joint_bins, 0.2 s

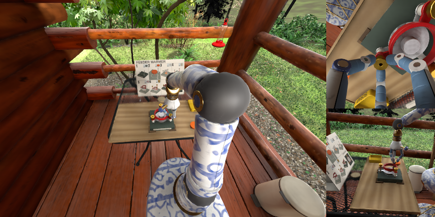R joints 0 10 1 112 0 58 -5, 451 7 845, 0 0 -100, 99 10 0, 21, tips 0 -18 146, 16 10 146, -16 10 146. Torso joints 353. Camera 19 137 1378, 67 -12 -73, -18 -98 0

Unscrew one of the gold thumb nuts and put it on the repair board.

137 129 138 128 126 128 37 11 128 128 128 128 128 128 128 128 128 128
